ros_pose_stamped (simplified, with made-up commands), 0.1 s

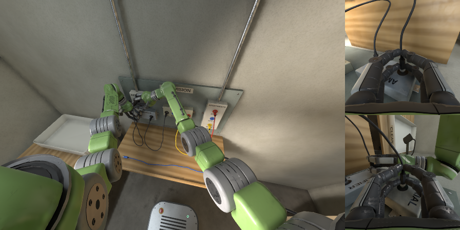R 610 330 326, 1 85 -53, -2 53 85, 0, tips 19 -6 147, 18 8 147, -18 12 146, -18 -11 145. L 611 354 184, -3 -44 -90, 8 89 -44, 0, tips 18 4 146, 18 -10 148, -18 -11 146, -18 12 146. Base. Head 9 48. Camera 110 16 828, 66 10 -75, 16 -99 0
right_pose: {position: {x: 0.6100, y: 0.3296, z: 0.3258}, orientation: {x: -0.006, y: 0.876, z: 0.483, w: 0.008}}
right_gripper: {position: 0.0000}
right_thumb: {thumb_x: 0.0189, thumb_y: -0.0061, thumb_z: 0.1470}
right_index: {index_x: 0.0184, index_y: 0.0083, index_z: 0.1474}
right_middle: {middle_x: -0.0184, middle_y: 0.0120, middle_z: 0.1462}
right_ring: {ring_x: -0.0184, ring_y: -0.0113, ring_z: 0.1455}
left_pose: {position: {x: 0.6107, y: 0.3543, z: 0.1838}, orientation: {x: -0.042, y: -0.973, z: 0.228, w: 0.003}}
left_gripper: {position: 0.0000}
left_thumb: {thumb_x: 0.0178, thumb_y: 0.0036, thumb_z: 0.1461}
left_index: {index_x: 0.0184, index_y: -0.0097, index_z: 0.1480}
left_middle: {middle_x: -0.0184, middle_y: -0.0114, middle_z: 0.1464}
left_ring: {ring_x: -0.0184, ring_y: 0.0119, ring_z: 0.1461}
base: {forward: 0.0000, left: 0.0000, turn_left: 0.000}
head: {pan: 0.159, tilt: 0.839}

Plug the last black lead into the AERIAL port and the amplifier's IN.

right_pose: {position: {x: 0.6165, y: 0.3290, z: 0.3260}, orientation: {x: -0.005, y: 0.876, z: 0.483, w: 0.009}}
right_thumb: {thumb_x: 0.0186, thumb_y: 0.0301, thumb_z: 0.1196}
right_index: {index_x: 0.0184, index_y: -0.0410, index_z: 0.1039}
right_middle: {middle_x: -0.0184, middle_y: -0.0356, middle_z: 0.1085}
right_ring: {ring_x: -0.0184, ring_y: 0.0342, ring_z: 0.1090}
left_pose: {position: {x: 0.6154, y: 0.3545, z: 0.1833}, orientation: {x: -0.042, y: -0.974, z: 0.224, w: 0.001}}
left_thumb: {thumb_x: 0.0189, thumb_y: -0.0310, thumb_z: 0.1194}
left_index: {index_x: 0.0184, index_y: 0.0413, index_z: 0.1041}
left_middle: {middle_x: -0.0184, middle_y: 0.0366, middle_z: 0.1079}
left_ring: {ring_x: -0.0184, ring_y: -0.0354, ring_z: 0.1087}
base: {forward: -0.0001, left: 0.0000, turn_left: 0.000}
head: {pan: 0.161, tilt: 0.837}
